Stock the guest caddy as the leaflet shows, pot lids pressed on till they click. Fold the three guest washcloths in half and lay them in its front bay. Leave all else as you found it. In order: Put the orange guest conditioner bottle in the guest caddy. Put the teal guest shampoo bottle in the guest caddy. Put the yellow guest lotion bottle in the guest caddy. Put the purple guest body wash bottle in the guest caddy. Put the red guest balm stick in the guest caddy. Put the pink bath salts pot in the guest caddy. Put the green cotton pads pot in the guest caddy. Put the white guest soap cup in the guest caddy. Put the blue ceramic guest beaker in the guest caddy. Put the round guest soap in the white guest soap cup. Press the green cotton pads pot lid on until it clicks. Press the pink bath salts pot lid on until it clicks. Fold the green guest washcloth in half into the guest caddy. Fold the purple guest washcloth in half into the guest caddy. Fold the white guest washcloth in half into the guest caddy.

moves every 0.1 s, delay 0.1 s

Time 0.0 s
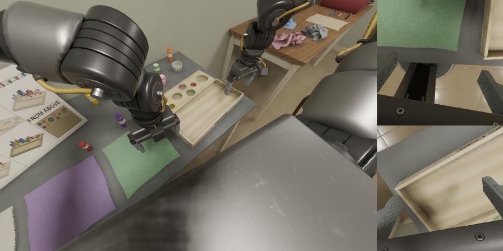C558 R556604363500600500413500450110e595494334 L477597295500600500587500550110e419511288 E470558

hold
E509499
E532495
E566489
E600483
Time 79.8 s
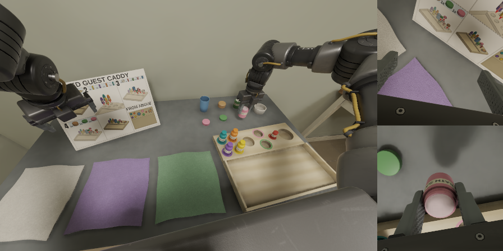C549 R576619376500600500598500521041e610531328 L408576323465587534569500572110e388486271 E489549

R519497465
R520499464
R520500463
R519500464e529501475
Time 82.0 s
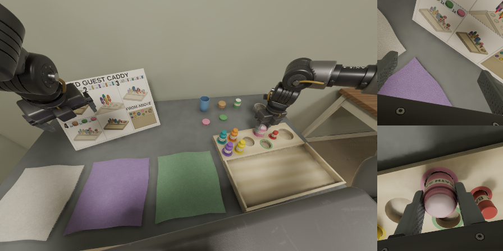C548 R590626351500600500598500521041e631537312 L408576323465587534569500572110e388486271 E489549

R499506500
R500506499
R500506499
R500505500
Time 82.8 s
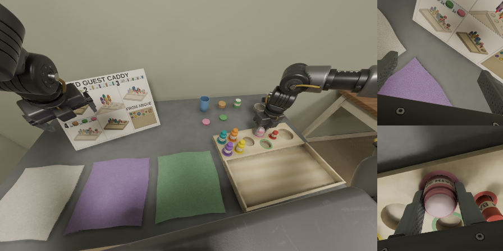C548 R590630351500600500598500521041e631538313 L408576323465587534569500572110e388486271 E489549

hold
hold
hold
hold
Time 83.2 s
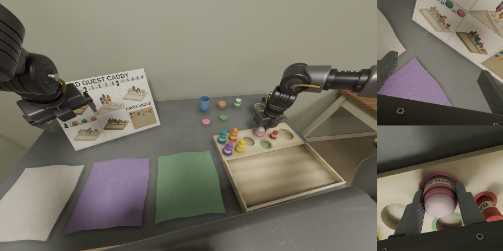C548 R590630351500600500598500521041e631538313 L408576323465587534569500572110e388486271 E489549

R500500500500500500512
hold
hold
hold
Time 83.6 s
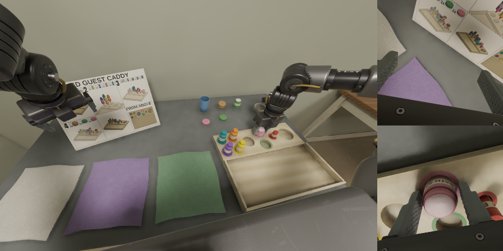C548 R590630351500600500598500521053e631538313 L408576323465587534569500572110e388486271 E489549

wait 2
R500494500
R500487501
R499478504
R498473510
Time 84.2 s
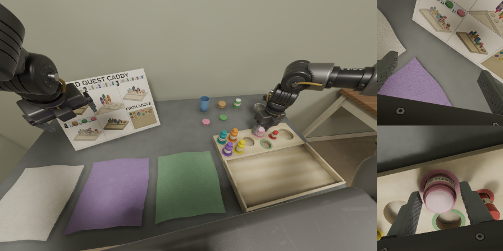C548 R590625351500600500598500521053e631536312 L408576323465587534569500572110e388486271 E489549

R496475522501501500500
R493481533502503500503
R491490542503505500500
R491497547504507500504e473495522
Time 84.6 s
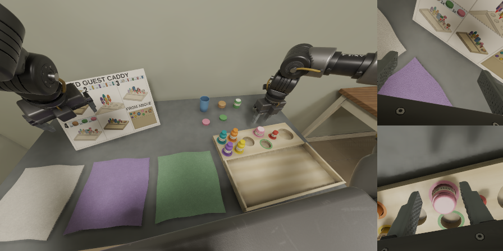C548 R587617364500600503598500518056e625532317 L408576323465587534569500572110e388486271 E489549

R491501549504507500500e470497523
R491501548505507500500
R490501549505507500500
R491501549505507500504
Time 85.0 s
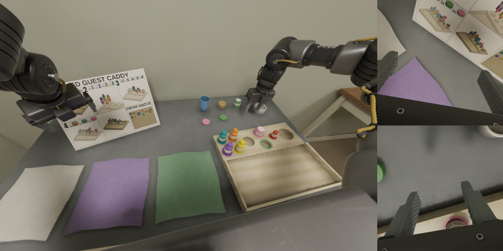C548 R584617384500600508600500508057e612532326 L408575323465587534569500572110e388486271 E489549

R490502550505507500500
R491502548505507500500
R492501543505506500500
R493500536504505500500
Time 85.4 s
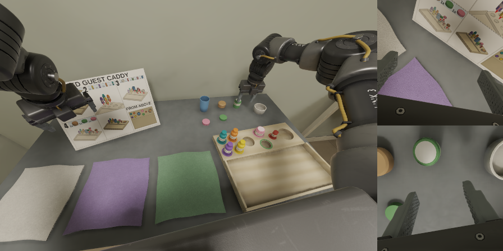C549 R580618403500599514600500498061e596535335 L408575323465587534569500572110e388486271 E489549

R495501526503504500500
R497501518503503500500
R499500510
hold
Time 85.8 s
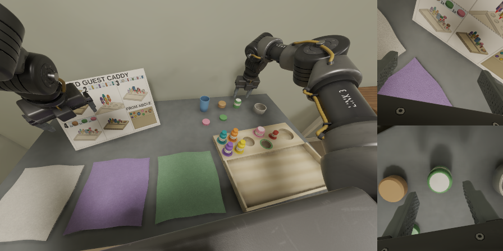C549 R578618411501599517600500494061e587538339 L408575323465587534569500572110e388486271 E489549

hold
hold
hold
R500504501
R500510501
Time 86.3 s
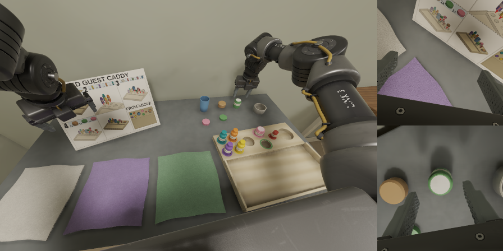C548 R578618411501598517600500494061e586539339 L408575323465587534569500572110e388486271 E489549

R500517502
R500522503500500500497
R500525504
R500524504
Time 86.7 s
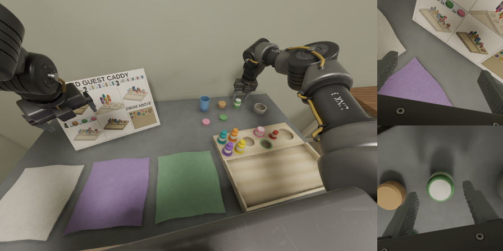C548 R578626412501599517600500494061e584545340 L408575323465587534569500572110e388486271 E489549

R500519503
R500513501
R499506501
R500502500
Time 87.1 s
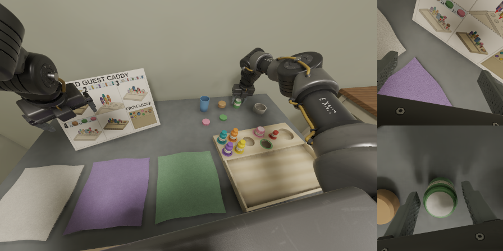C549 R578633413501599517600500494058e582549341 L408575323465587534569500572110e388486271 E489549

R500500500
R500500500500500500493
hold
R500500500500500500493
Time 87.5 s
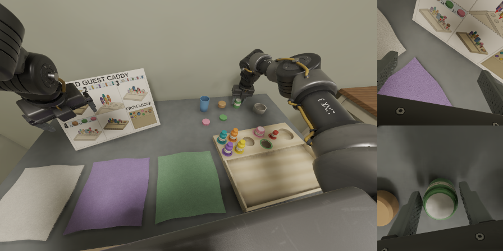C548 R578633413501599517600500494051e582549341 L408575323465587534569500572110e388486271 E489549

hold
R500499500500500500493
hold
R500499500500500500493
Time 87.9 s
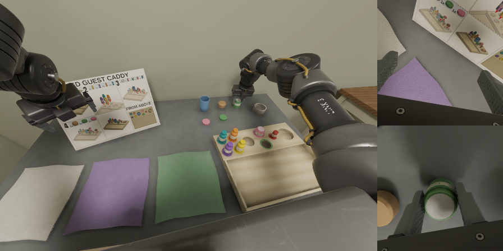C548 R578633413501599517600500494041e582549341 L408575323465587534569500572110e388486271 E489549

hold
R500500499500500500493
hold
hold
hold
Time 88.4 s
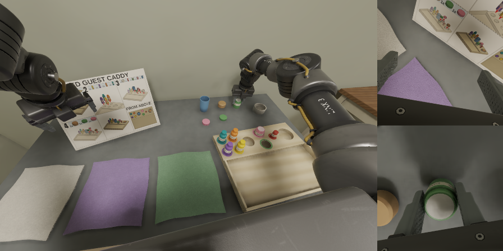C548 R578633413501599517600500494040e582549341 L408575323465587534569500572110e388486271 E489549

R500494500
R500487499
R500477498
R500470497
R501463495
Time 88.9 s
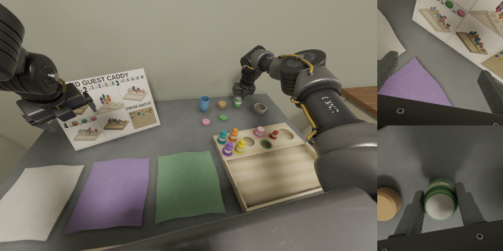C549 R578627413501598517600500494040e584543340 L408575323465587534569500572110e388486271 E489549

R502463491
R505471480500498500500
R506482469500496500500e543477482
R508492460499495500500e549483477
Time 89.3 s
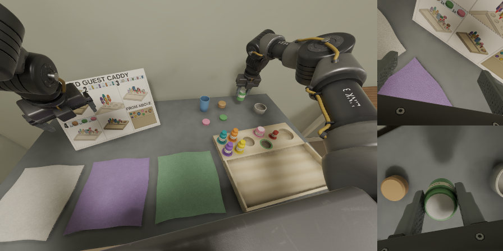C549 R580614407501598518600500495040e596533335 L408576323465587534569500572110e389486271 E489549

R509497455499495500500e548490476
R509500453499495500500e547495474
R508500453500495501500e543496473
R508501453499495501500e539500473
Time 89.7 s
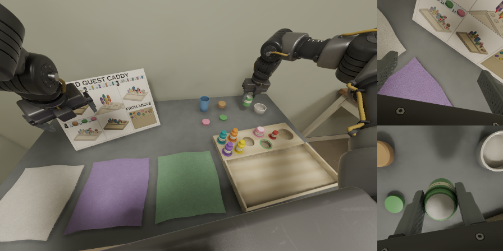C548 R583612392500598518600499502040e610531327 L408576323465587534569500572110e388486271 E489549

R509501453499495500500
R509500453499495500500
R509500453499495500500
R509500453499495500500
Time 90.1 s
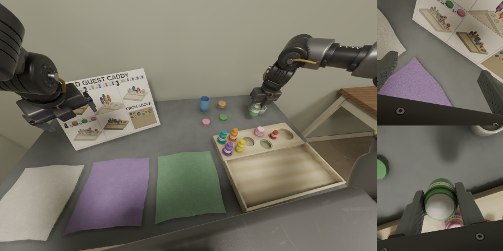C548 R586612373499598518600500509040e626531316 L408575323465587534569500572110e388486271 E489549

R509500454499495500500
R509501453499495500500e526506471
R509501453499495500500e524507471
R508504456499496500500e521510473
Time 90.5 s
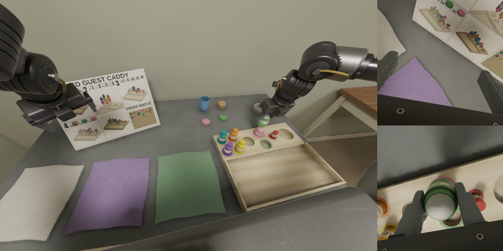C548 R590612351498598518599499517040e640534301 L408576323465587534569500572110e388486271 E489549

R507509461499496500500e517513477
R505517473e513514484
R503523483e507512492
R502523492
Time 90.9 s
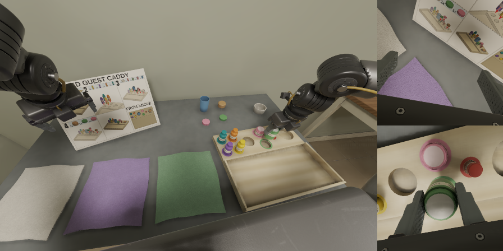C548 R593615338497598518598499521040e645539295 L408575323465587534569500572110e388486271 E489549

R500517496
R500508498
R500502499
hold
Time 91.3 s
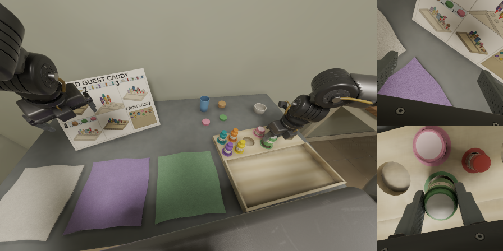C549 R593623336497599517598500521040e645541294 L408575323465587534569500572110e388486271 E489549

R500500500
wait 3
R500501500
R500503500
R500504500
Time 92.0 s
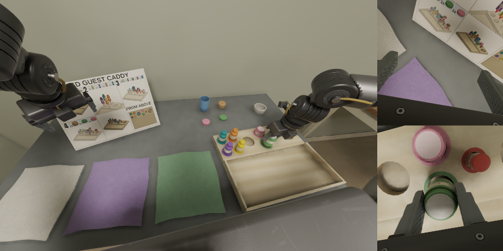C548 R593623336497599517598500521040e645542294 L408575323465587534569500572110e388486271 E489549

R499505500
R499505500
R500505499
R500505499
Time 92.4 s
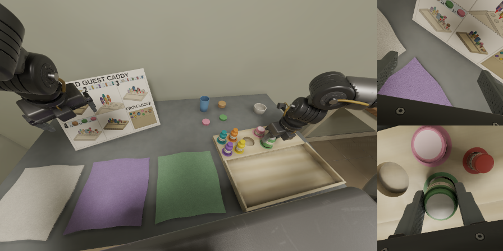C548 R593625336497599517598500521040e645542294 L408575323465587534569500572110e388486271 E489549

R500505500
R500505500
R500505500
R500505500
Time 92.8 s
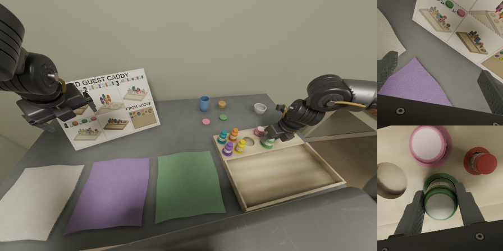C548 R593627336497599517598500521040e645543295 L408575323465587534569500572110e388486271 E489549

R500505500
R500505499
R500505499
R500505499
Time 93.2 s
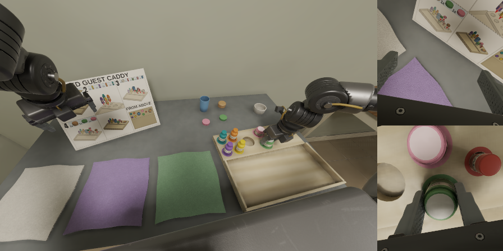C548 R593629336497599517598500521040e645544295 L408575323465587534569500572110e388486271 E489549

R500505500
R500500500
hold
hold
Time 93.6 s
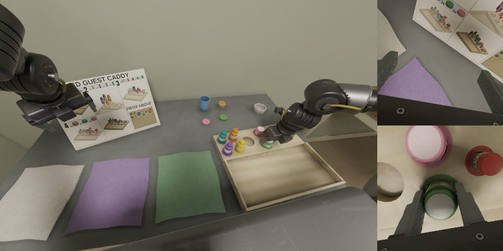C548 R593630336497598517598500521040e645544295 L408576323465587534569500572110e388486271 E489549

hold
hold
hold
R500500500500500500512
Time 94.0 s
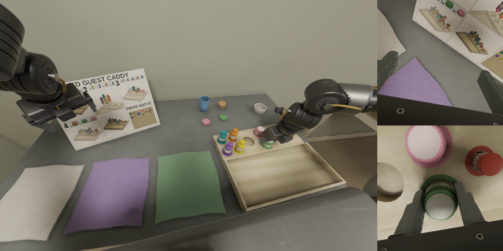C548 R593630336497598517598500521040e645544295 L408575323465587534569500572110e388486271 E489549

hold
hold
hold
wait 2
R500494500
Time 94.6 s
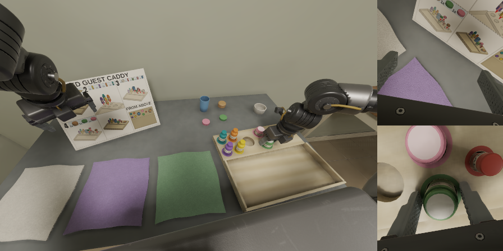C548 R593630336497598517598500521052e645544295 L408575323465587534569500572110e388486271 E489549

R500487501
R500479503
R501473508500500500503
R505472518499501500500
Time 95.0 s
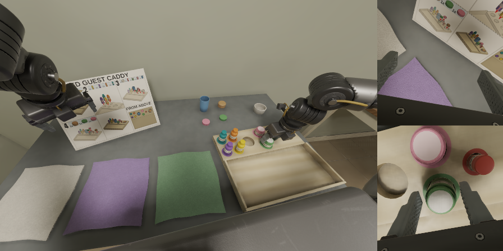C548 R593622337497598517598500521052e645542294 L408575323465587534569500572110e388486271 E489549

R507475528499504500508
R510486537499508500500
R511496543499512500506
R512502545498514500500e482490524
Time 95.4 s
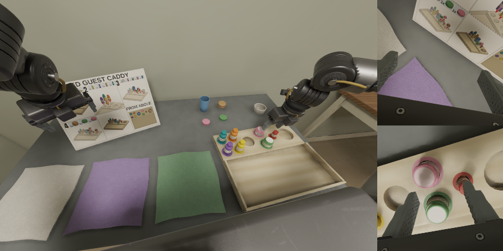C548 R597616351498599516599500511066e641538300 L408575323465587534569500572110e388486271 E489549

R512502546499514500507
R512501547499514500500
R512502546499514500506
R512502545499514500500
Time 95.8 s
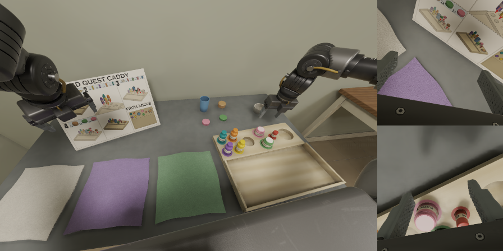C548 R602617370500599513600501491079e632535310 L408576323465587534569500572110e388486271 E489549

R512503546499514499506
R512503546499514499500
R512502545499513499505
R511502540500512500500
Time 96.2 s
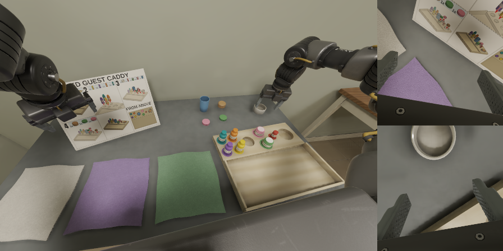C548 R607617388502599510596501472090e618536323 L408576323465587534569500572110e388486271 E489549

R510502534500511500500
R508502525500508499500
R505501518500505499500
R502500509
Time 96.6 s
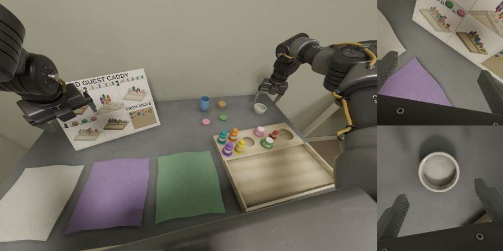C549 R610618400503600509592501461090e604539333 L408576323465587534569500572110e388486271 E489549

hold
R501500500
hold
hold
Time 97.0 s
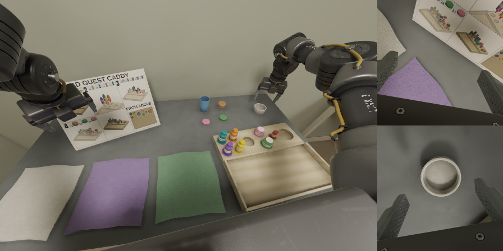C548 R610618401504599510592500461090e602540333 L408576323465587534569500572110e388486271 E489549

hold
R500503500
R500506500
R501512501
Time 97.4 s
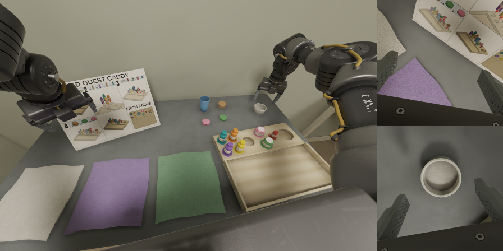C548 R610619401504599509592500461090e602540333 L408576323465587534569500572110e388486271 E489549

R501516502
R501521502500501499500
R500523501500501499497
R501521501
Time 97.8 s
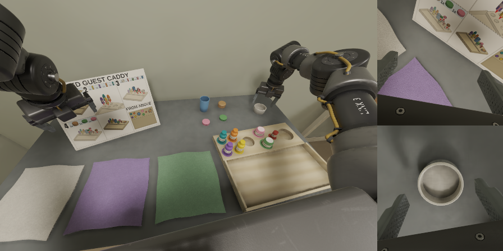C549 R610627401505599509592500460090e601545335 L408576323465587534569500572110e388486271 E489549

R501518501
R501514501
R500509501
R500504501
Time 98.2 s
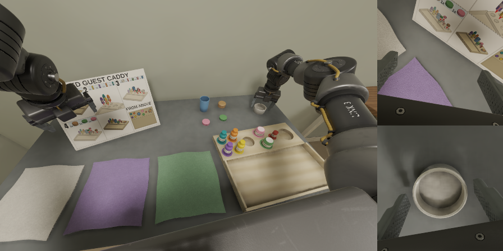C549 R611633402505599509592500460087e600550335 L408576323465587534569500572110e388486271 E489549

hold
R500500500
R500500500500500500493
hold
hold
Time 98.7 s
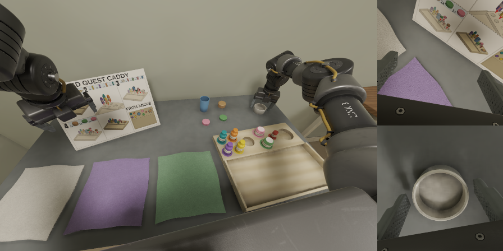C548 R611634402505599509592500460087e599550336 L408576323465587534569500572110e388486271 E489549

R500499500500500500493
hold
R500500500500500500493
hold
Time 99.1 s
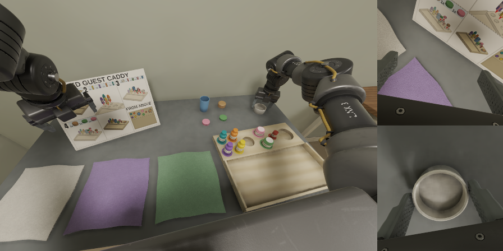C548 R611634402505599509592499460069e599550336 L408576323465587534569500572110e388486271 E489549

R499500500500500500493
hold
R500500500500500500493
hold
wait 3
